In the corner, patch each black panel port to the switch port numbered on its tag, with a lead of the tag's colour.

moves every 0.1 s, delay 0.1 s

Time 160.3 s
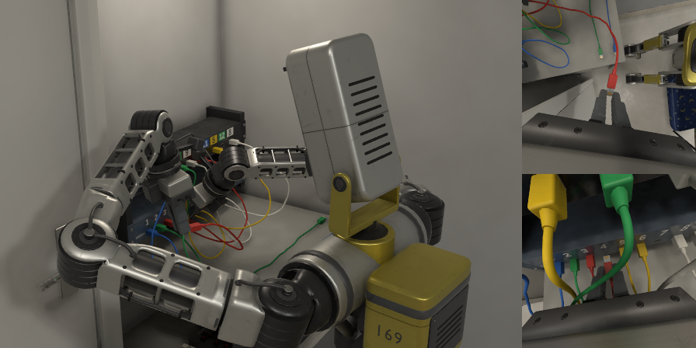C521 R459687656445577534552500585013e560649651 L467654572521597513556499417010e440628500

R495501503501500501500
R493501504
R494500504
R494500504
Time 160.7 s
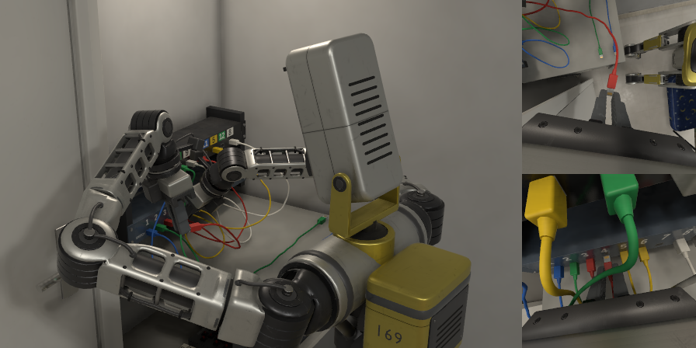C521 R457687657444576534552500585013e559649650 L467654572521597513556500417010e440628500

R494500503
R494500503
R495500503
R495500503
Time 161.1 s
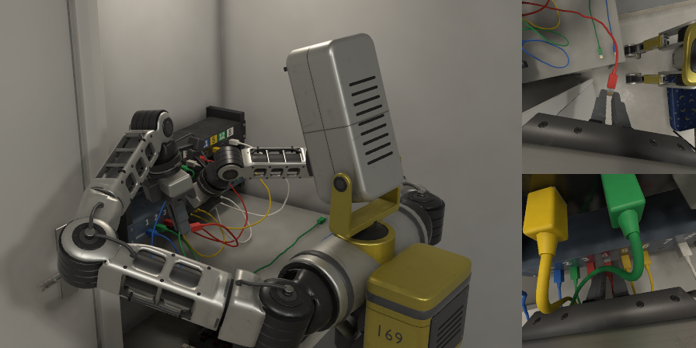C521 R456687658445576534552500585013e557649650 L467654572520597513556500417010e440628500

R494500504
R494500504
R493500505500500501500
R493500505
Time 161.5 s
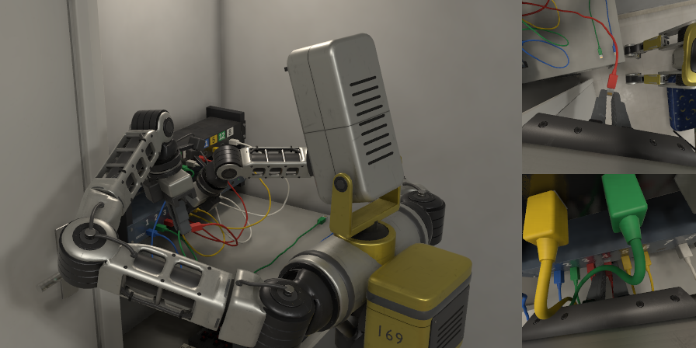C521 R455687658445577534552500585013e556649649 L467654572520597513556500417010e440628500

R493500505
R493500505
hold
hold
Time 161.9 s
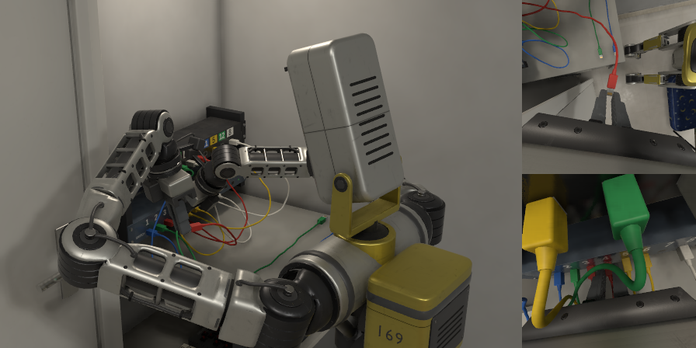C521 R454687659445577534552500585013e556650649 L467654572520597513556500417010e440628500

R494500504
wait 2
R493500505
hold
R497500502
R501500500501500502510
R501500499501500501507
hold
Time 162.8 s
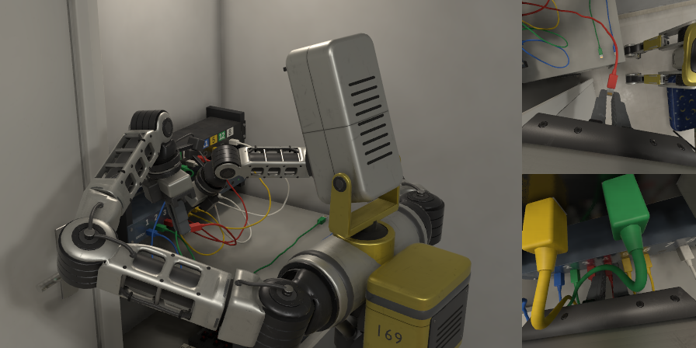C521 R454687659445576534553500585022e556650650 L467654572521597513556499417010e440628500

hold
R501499499
R507489496
R515477491
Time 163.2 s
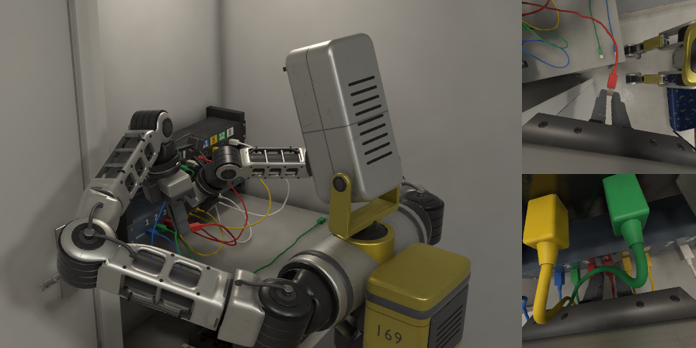C521 R455687659445576534552500585020e557650650 L467654572521597513556499417010e440628500

R523464486499500499500
R530457482499500499505 L501500501500501501500
R533454479 L506502510500502501500
R535455477500499499500e522478501 L512504520500504500500
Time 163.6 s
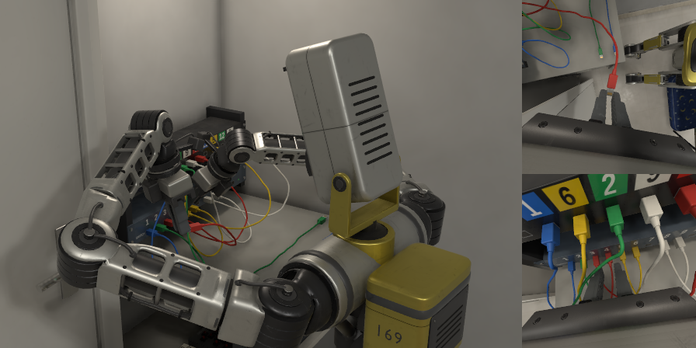C521 R464673653445576534552500585024e563644651 L467654572520597513555500417010e440628500

R535458473499495499500e523479500 L519506532500506500500e509496533
R535462469499490499500e525484500 L524507540500507500500e513495541
R531472465500482499500 L526507544501508501500e517496545
R526483462500476499500 L525508543501508500500e519499543
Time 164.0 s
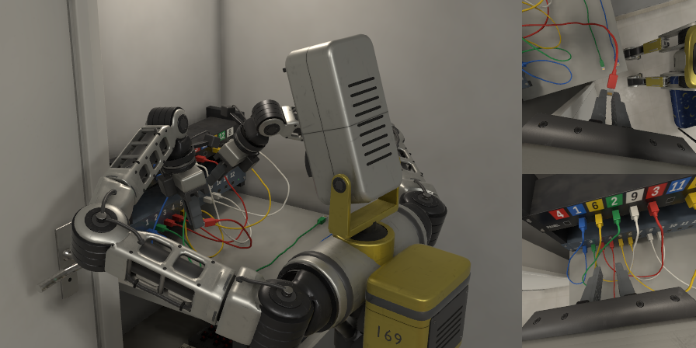C521 R479655642443577530546500589025e573636652 L474656584521597511548499412010e443627513

R521491461500473500500 L520506535501506500500
R518493463500473500500 L514504524501504500500
R517495463499472499500 L507502512
R517495463499472499500 L502501504
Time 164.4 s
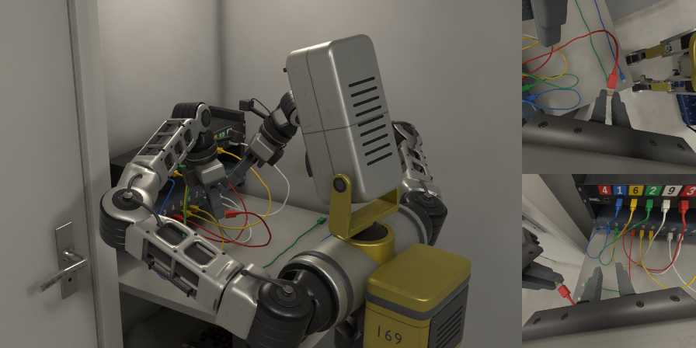C521 R489649627436576508511499599025e582637652 L483659599522597510540500408010e450627528

R517496464500473500500 L500500500500500500500
R514499465500474500500
R501511469499480500500
R488524474499487500500e486507502
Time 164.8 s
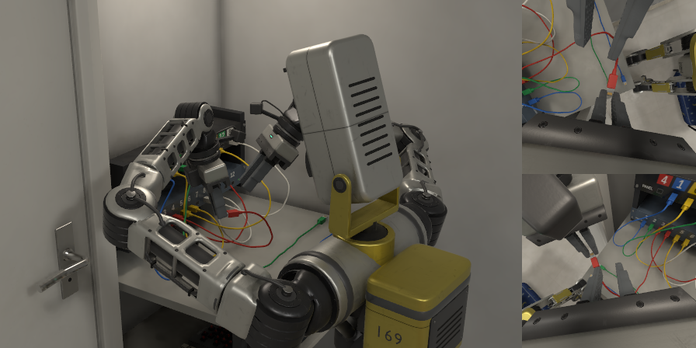C521 R495648613438577486476499597025e585639652 L484659600522597510540500408010e451627529

R484526483500493500500e485505501
R486519491
R492511496
R496504499500501500475
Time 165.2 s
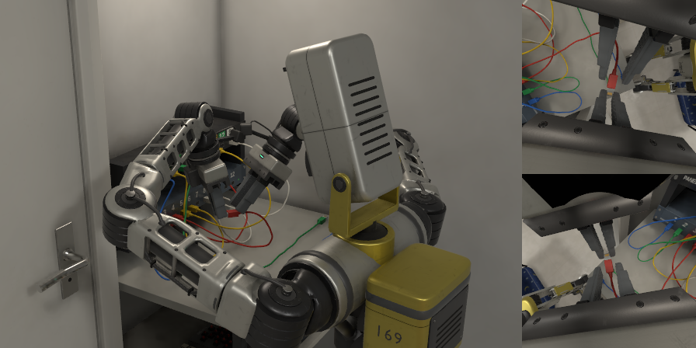C521 R491656604441577475460500592025e580642653 L484659600522597510540500408010e451627529

R499501500
R500500500500500500500
hold
hold
hold
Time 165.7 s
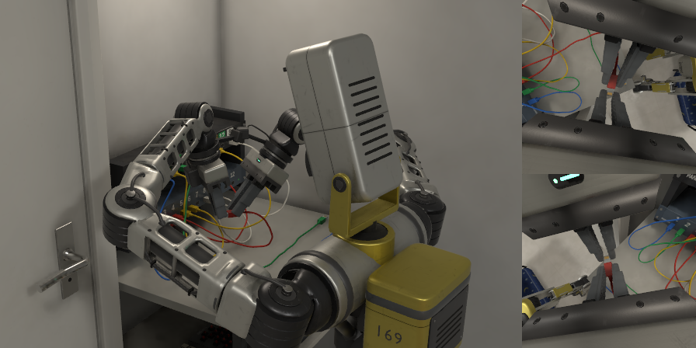C521 R490658603441577475460500592013e579642653 L484659600522597510540500408010e451627529

L500500500500500500510
L500500500500500500508
hold
hold
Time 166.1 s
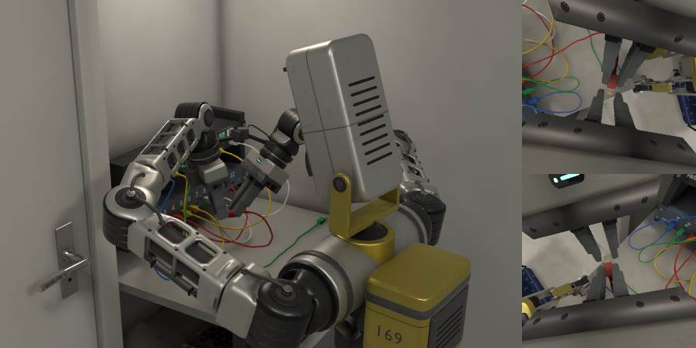C521 R490658603441577475460500592013e579642653 L484659600522597510540500408019e451627529

L494500498
L484501494
R501495504500502500500 L480510489500495500500
R503485509500504500500 L485527487500487500500
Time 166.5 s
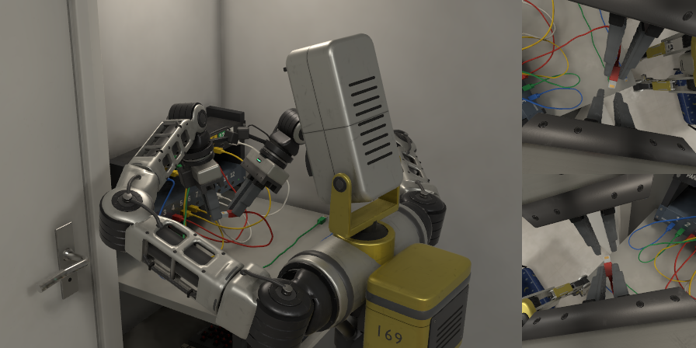C521 R490658603441577475460500592013e579642653 L481659599522597509540500408018e449627528

R498481515500511500500 L493540487500481500500
R487486519500520500500 L500546488500477500500e486516479
R478493520500527499500 L504548490500476500500e489514482
R476494521500529500500 L505548490500477500500e492514487
